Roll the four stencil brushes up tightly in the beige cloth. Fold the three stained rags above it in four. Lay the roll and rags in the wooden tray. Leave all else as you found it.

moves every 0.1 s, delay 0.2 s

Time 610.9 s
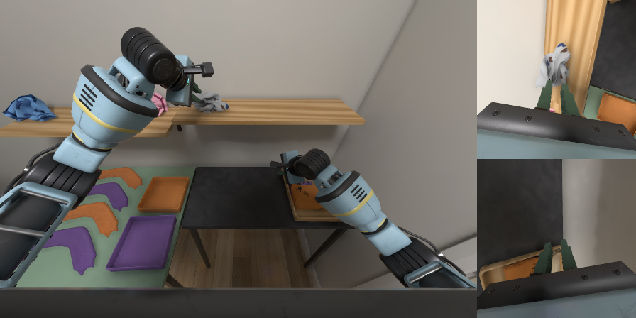C542 R542620367481575564479433572017e599604275 L470548380517562577487579440018e411563304 E500542

hold
hold
L501500499
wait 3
L499502504501501500514
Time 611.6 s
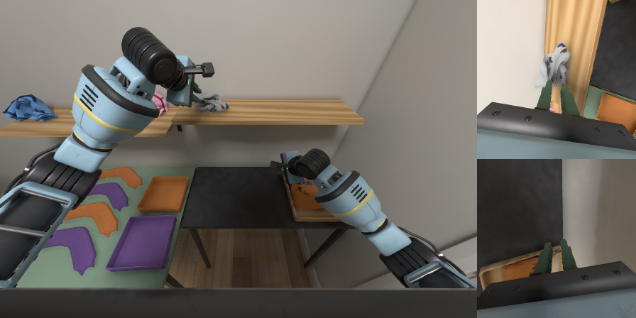C542 R542620367481575564479433572017e599604275 L470548379517561577487579440018e411563304 E500542

L498505507
L496508511501501500500
L496510513502501499500
L496512514502502499500
L496511515503502500500
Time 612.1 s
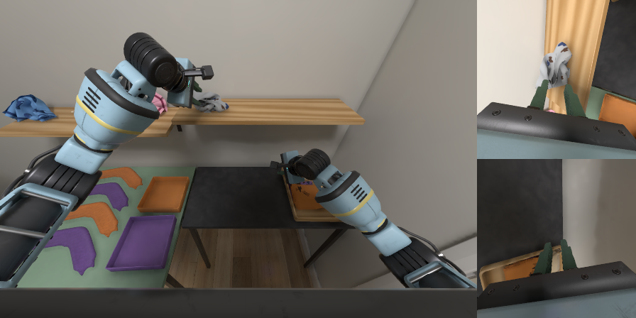C542 R542620367481575564479433572017e599604275 L469550382518560578486580441032e410564303 E500542

L495510515503502500500
L496511514502502499500
L496509511502501499500
L497506508
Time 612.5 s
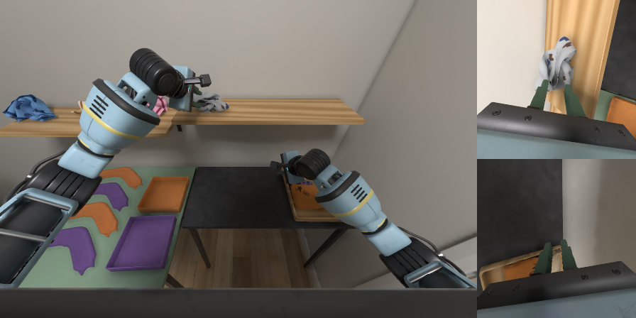C542 R542620367481575564479433572017e599604275 L467555389520557579485582445032e409568302 E500542

L499503504
hold
hold
L500500500
